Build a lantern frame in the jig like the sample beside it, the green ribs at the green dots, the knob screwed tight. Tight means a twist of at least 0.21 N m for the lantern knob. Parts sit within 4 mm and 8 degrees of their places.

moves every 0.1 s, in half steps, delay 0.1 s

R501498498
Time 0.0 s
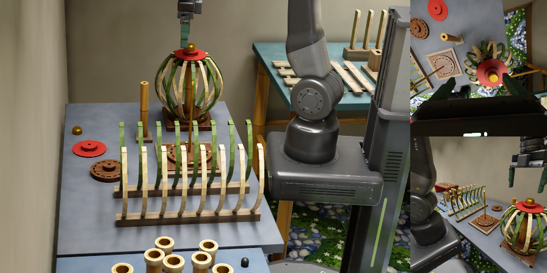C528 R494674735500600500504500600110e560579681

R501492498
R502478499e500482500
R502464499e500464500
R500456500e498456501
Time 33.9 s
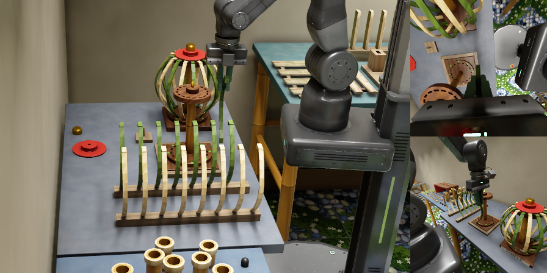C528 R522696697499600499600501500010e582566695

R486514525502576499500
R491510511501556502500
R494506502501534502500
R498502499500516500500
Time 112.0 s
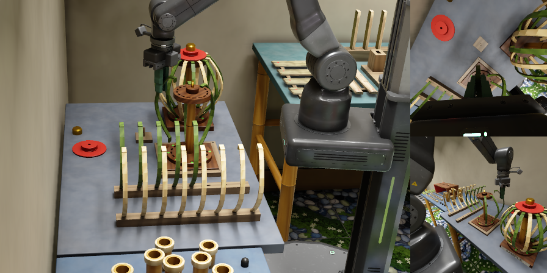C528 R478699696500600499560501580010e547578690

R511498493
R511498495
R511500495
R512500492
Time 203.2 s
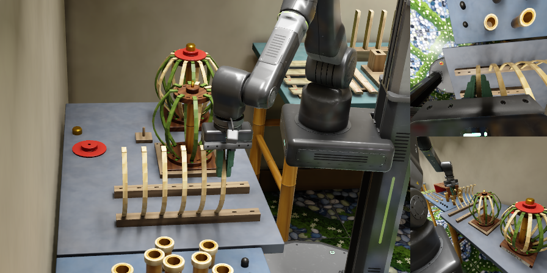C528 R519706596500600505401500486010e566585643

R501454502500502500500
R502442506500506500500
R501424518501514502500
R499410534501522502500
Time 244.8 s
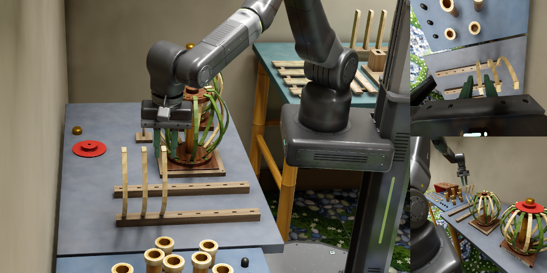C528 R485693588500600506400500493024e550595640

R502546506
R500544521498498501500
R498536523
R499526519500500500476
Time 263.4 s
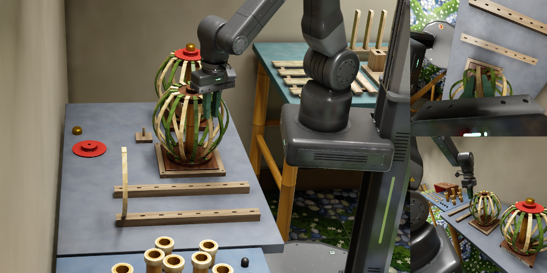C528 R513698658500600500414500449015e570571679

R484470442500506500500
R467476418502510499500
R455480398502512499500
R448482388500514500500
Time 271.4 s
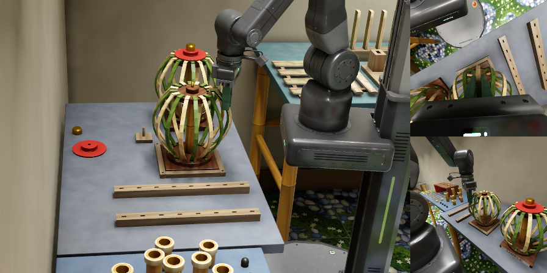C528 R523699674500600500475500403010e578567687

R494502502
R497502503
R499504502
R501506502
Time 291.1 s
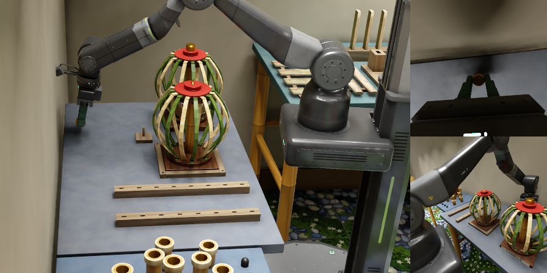C528 R419734713482598499486499599029e502621698

R590410459503464497500
R592410456501464496500
R592408458499464496500
R590408459499462496500
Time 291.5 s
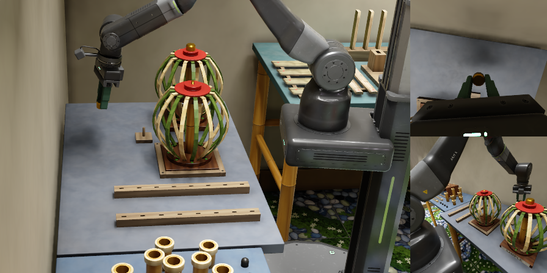C528 R437715705484599496461497592029e518599694

R592410458499462496500
R595412459499462496500
R599418460498462499500
R605424461498462499500
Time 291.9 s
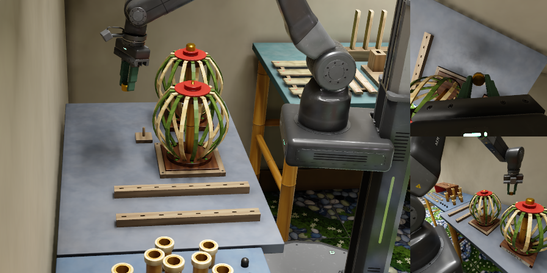C528 R456696696488599492437499578029e538583692

R611432459498464499500
R616442460498464499500
R616456462498466499500
R612468463498470499500
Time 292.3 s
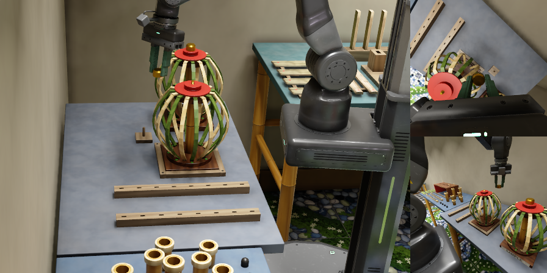C528 R479681687490599487418499558029e562571692

R593484468500478500500
R568500477500484500500
R536514488
R514522496
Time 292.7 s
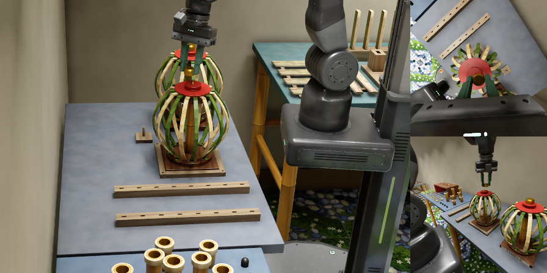C528 R499678680492599486410499543029e579567693

R502516499
hold
hold
hold
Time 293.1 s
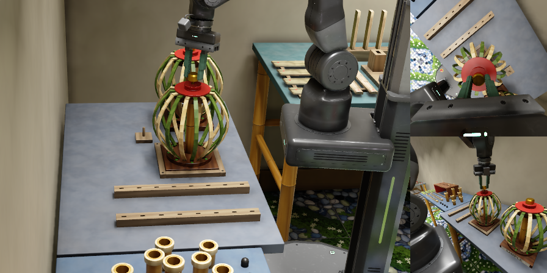C528 R500681680493599485409500542029e578567693

R501498502
hold
R499500502
hold
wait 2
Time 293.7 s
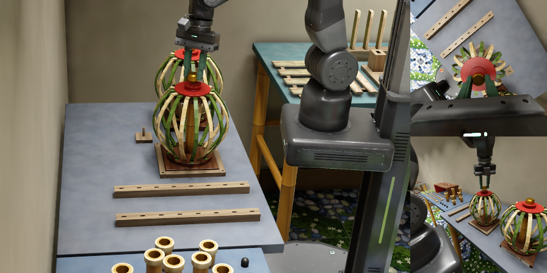C528 R500681680493599485409500542029e578567693

hold
R502500499
R502502499
R502504499
R502504499
R500504500
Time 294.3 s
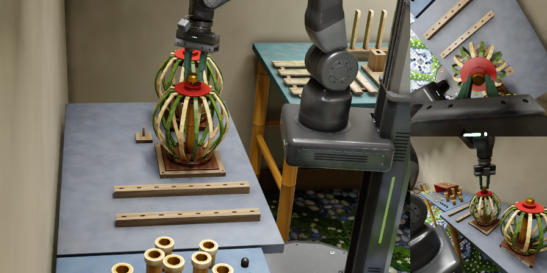C528 R500682680493599485409500542029e578567693

R501504502
R501504502
hold
hold
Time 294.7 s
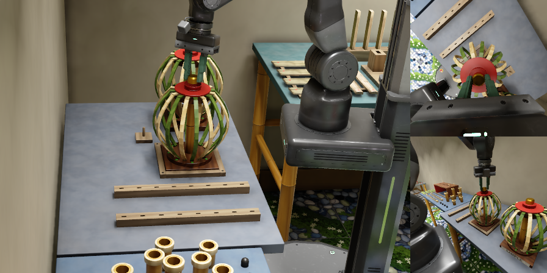C528 R500683680493599485409500542029e577567692

R501498502
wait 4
R501498502500514500500
R501498502500532500500
R501498502500554500500
R501498502500568500500
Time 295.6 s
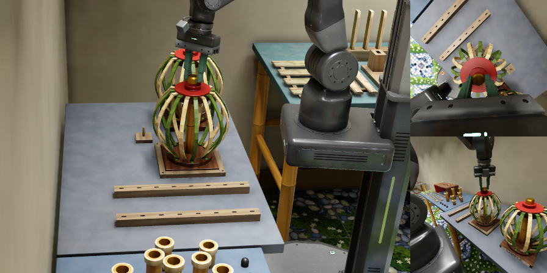C528 R500683680491599486414500552029e578567692

R502498499500574500500
R502498499500576500500
R501498502500576500500
R501498502500576500500
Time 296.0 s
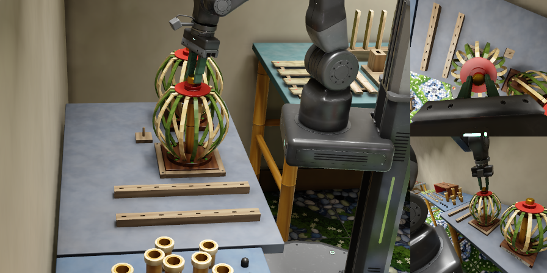C528 R500683680485599493452500588029e580567692

R501498502501576502500
R500498500501576502500
R500498500500576500500
R500498500500576500500
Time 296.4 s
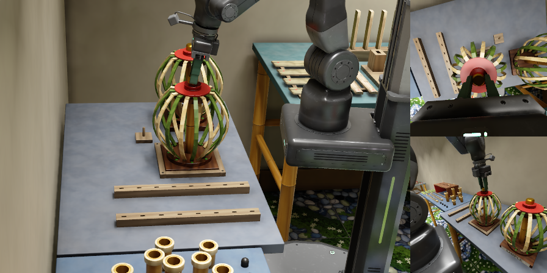C528 R500683680483599502507499600029e580567691

R500498500500576500500
R502498501500576500500
R502500499501576502500
R500498500501576502500
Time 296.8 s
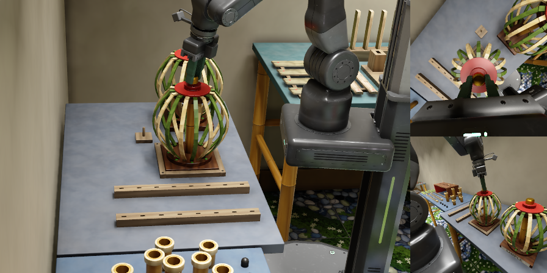C528 R500683680487599510559499581029e578567689

R500500500498576501500
R500500500498576501500
R500500500500576500500
R500500500500576500500
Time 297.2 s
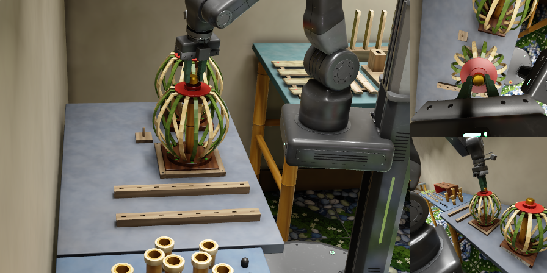C528 R500683680495599516593499536029e574568687

R500500500501576502500
R500500500501576502500
R500500500498576501500
R500500500499576502500
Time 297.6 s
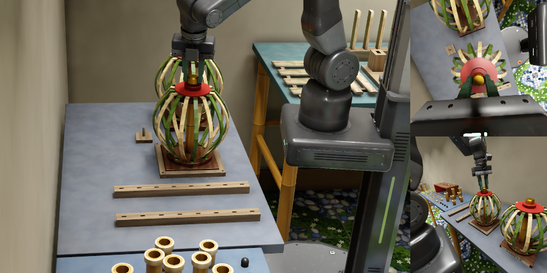C528 R500683680504598517598499481029e570569685

R500500500501574502500
R501500502500572500500
R501500502501560502500
R500500500501544502500
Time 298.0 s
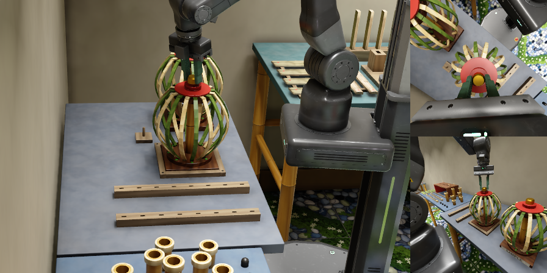C528 R500683680512599512573499432029e566570685

R500500500500524500500
hold
hold
R501500502501500502510
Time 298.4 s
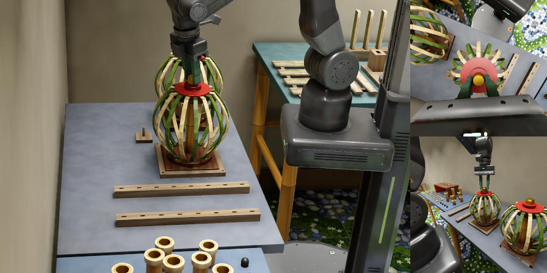C528 R500683680514598509558499418029e565571686

hold
hold
R500500500500498500500
R502500499500494500500
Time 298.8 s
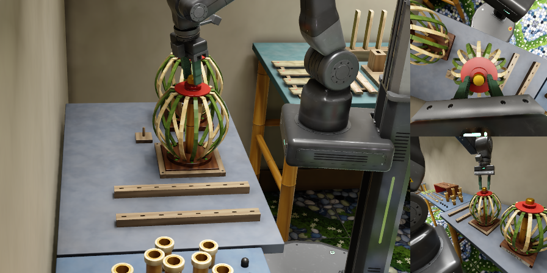C528 R500683680514599509557500418039e566571686

R502500501499476502500
R503498503495454505500
R502498501493424506500
R502500501491402505500
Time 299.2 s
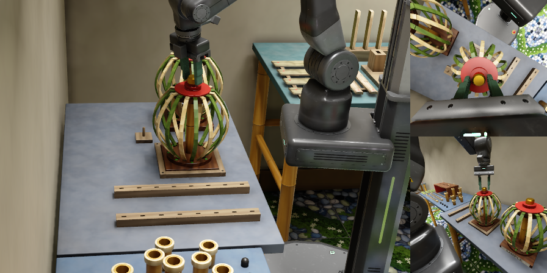C528 R500683680510599510571500430039e567570686

R501500502489392505500
R501498502488390503500
R502498499489390499500
R502500499491390496500
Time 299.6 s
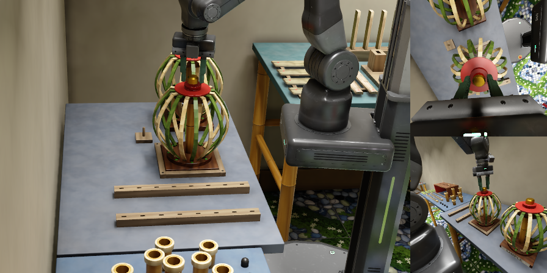C528 R500683680500600506600500499039e572569688

R500500500493388496500
R500498500495388497500
R500498500498390499500
R502500501499390498500
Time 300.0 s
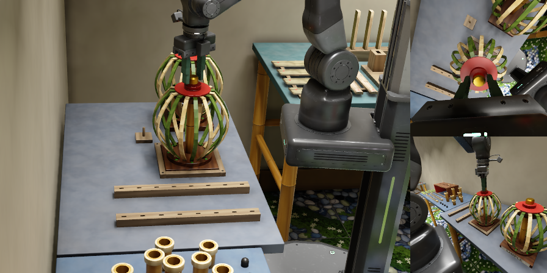C528 R500683680500600501569500573039e573568689

R502500501499390498500
R501500502500390500500
R501498502500390500500
R502498499500388500500
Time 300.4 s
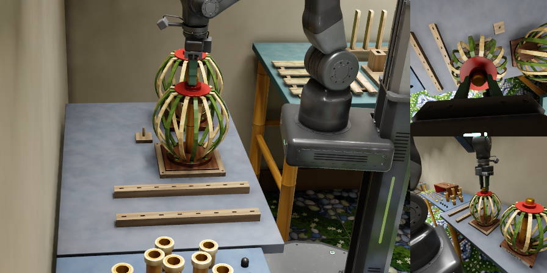C528 R500683680500600500494500600039e573568689

R502500499500388500500
R502500499500390500500
R501500502500390500500
R501498502500390500500
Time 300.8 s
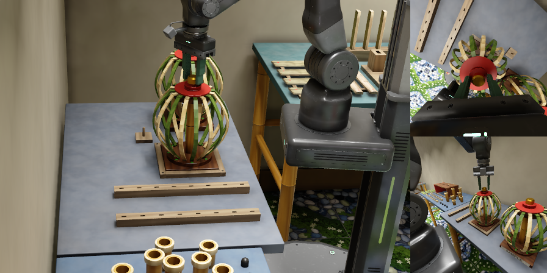C528 R500683680500600500423500563039e573568689

R501498502500390500500
R502498499500390500500
R502500499500388500500
R502500499500388500500
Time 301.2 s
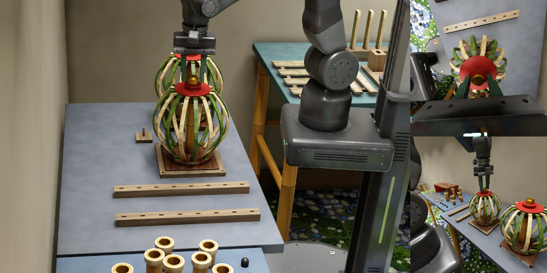C528 R500683680500600500401500487039e573568689

R501500502500390500500
R501500502500390500500
R501500502500390500500
R502498499500394500500
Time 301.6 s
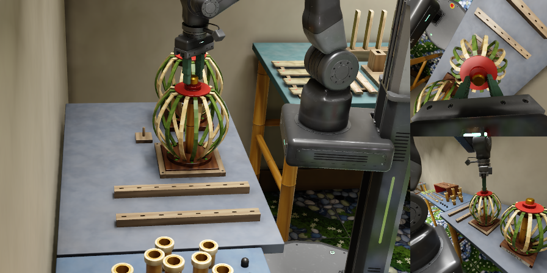C528 R500683680500600500443500418039e573568689

R502498499500412500500
R502500499500436500461
R501500502498466501500
hold
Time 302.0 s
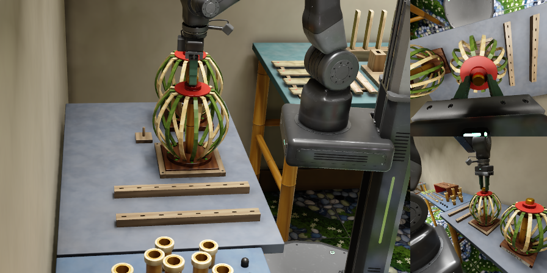C528 R500683680500600500504500400039e573568689

R501498502500498500500
R502498499500504500500
R501498502500524500500
R501498502500548500500
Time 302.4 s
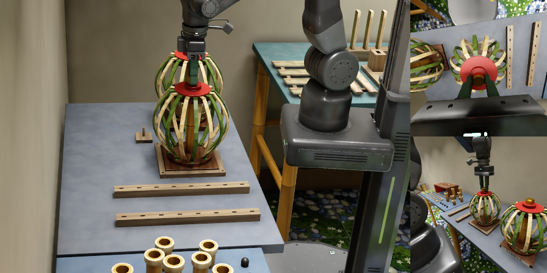C528 R500683680500600500508500400029e573568689

R501498502501576502500
R501498502501600502500
R500498500500610500500
R500498500500612500500
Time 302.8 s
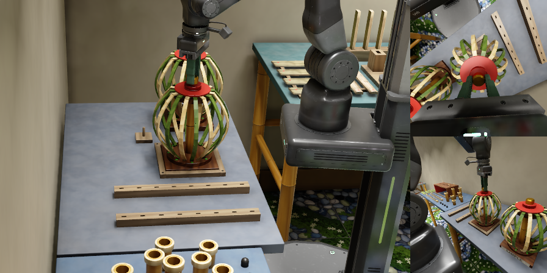C528 R500683680500600500457500410029e573568689

R502498499500612500500
R502498499500610500500
R500498500500610500500
R500498500500612500500
